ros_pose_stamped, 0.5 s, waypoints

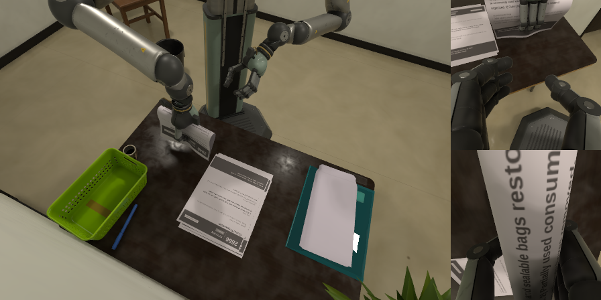R 384 -347 72, 1 0 -100, -63 78 -1, 0, tips 0 -11 143, 23 1 145, 0 6 146, -23 2 145. L 302 -139 160, 30 -76 -57, -93 -37 0, 45, tips 0 36 145, 23 -26 147, 0 -26 147, -23 -30 147. Camera 895 -424 784, -49 22 -85, 35 94 4
right_pose: {position: {x: 0.3837, y: -0.3472, z: 0.0724}, orientation: {x: -0.335, y: 0.942, z: -0.001, w: 0.004}}
right_gripper: {position: 0.0000}
right_thumb: {thumb_x: 0.0000, thumb_y: -0.0114, thumb_z: 0.1432}
right_index: {index_x: 0.0230, index_y: 0.0013, index_z: 0.1445}
right_middle: {middle_x: 0.0000, middle_y: 0.0055, middle_z: 0.1464}
right_ring: {ring_x: -0.0230, ring_y: 0.0016, ring_z: 0.1447}
left_pose: {position: {x: 0.3016, y: -0.1393, z: 0.1598}, orientation: {x: 0.733, y: -0.499, z: 0.382, w: 0.260}}
left_gripper: {position: 0.0447}
left_thumb: {thumb_x: 0.0000, thumb_y: 0.0364, thumb_z: 0.1451}
left_index: {index_x: 0.0230, index_y: -0.0261, index_z: 0.1468}
left_middle: {middle_x: 0.0000, middle_y: -0.0261, middle_z: 0.1468}
left_ring: {ring_x: -0.0230, ring_y: -0.0297, ring_z: 0.1467}

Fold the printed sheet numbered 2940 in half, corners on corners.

right_pose: {position: {x: 0.3843, y: -0.3441, z: 0.0749}, orientation: {x: -0.458, y: 0.885, z: -0.064, w: 0.061}}
right_gripper: {position: 0.0007}
right_thumb: {thumb_x: 0.0000, thumb_y: -0.0074, thumb_z: 0.1422}
right_index: {index_x: 0.0230, index_y: 0.0011, index_z: 0.1443}
right_middle: {middle_x: 0.0000, middle_y: 0.0001, middle_z: 0.1444}
right_ring: {ring_x: -0.0230, ring_y: 0.0010, ring_z: 0.1443}
left_pose: {position: {x: 0.3070, y: -0.1551, z: 0.1475}, orientation: {x: 0.736, y: -0.495, z: 0.383, w: 0.258}}
left_gripper: {position: 0.0280}
left_thumb: {thumb_x: 0.0000, thumb_y: 0.0276, thumb_z: 0.1451}
left_index: {index_x: 0.0230, index_y: -0.0169, index_z: 0.1468}
left_middle: {middle_x: 0.0000, middle_y: -0.0169, middle_z: 0.1468}
left_ring: {ring_x: -0.0230, ring_y: -0.0204, ring_z: 0.1467}
